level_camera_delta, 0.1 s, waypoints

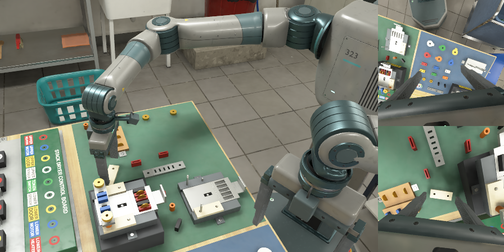R -198 803 708, 0 100 0, -10 0 -100, 94. L 213 551 328, 0 100 0, 74 0 -67, 128. Base. Camera 845, 4 66 75, 100 -5 0

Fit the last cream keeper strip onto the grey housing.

R499503500500500500500 L500500500500500500500 B500501500
